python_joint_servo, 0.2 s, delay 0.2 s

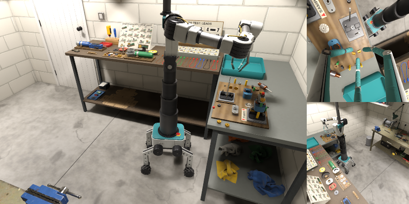R joints 80 29 -81 107 93 -98 -34, 493 -38 1048, -19 1 -98, -36 93 8, 37, tips 0 -25 200, 21 12 200, -22 13 200. Torso joints 479. Base. Camera 22 -1445 1658, -9 83 -54, 100 9 -2
arm.servo_j([1.399, 0.506, -1.416, 1.866, 1.630, -1.714, -0.587])
arm.gripper.move(0.037)
arm.move_thumb(0.000, -0.025, 0.200)
arm.move_index(0.021, 0.012, 0.200)
arm.move_middle(-0.022, 0.013, 0.200)
torso.move(0.479)
base.move(0.000, 0.000, 0.000)

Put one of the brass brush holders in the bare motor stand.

arm.servo_j([1.304, 0.413, -1.586, 1.825, 1.326, -1.568, -1.349])
torso.move(0.478)
